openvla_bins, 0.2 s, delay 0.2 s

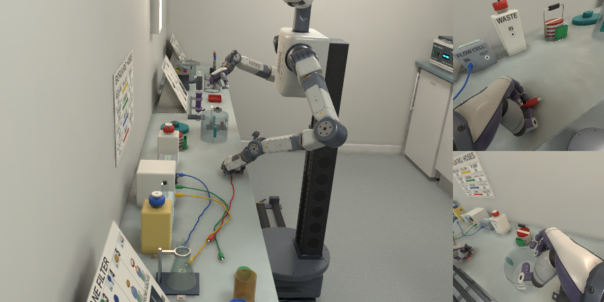R -40 -310 2474, 12 92 -38, -97 3 -23, 21, tips 17 22 106, 17 72 108, 6 43 74, -10 40 66, -22 39 60. L 26 100 2135, -2 70 71, 99 10 -7, 9, tips 18 -29 105, 18 -61 107, 7 -44 74, -10 -41 66, -22 -39 60. Base. Camera 870, 6 -93 -37

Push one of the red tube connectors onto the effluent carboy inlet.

128 128 128 128 128 128 56 128 128 128 128 128 128 128 128 128 128 128 128 128 128 128 128 128 128 128 128 128 8 128 129 128 127 129 128 128 128 128 128 128 128 128 128 128 128 128 128
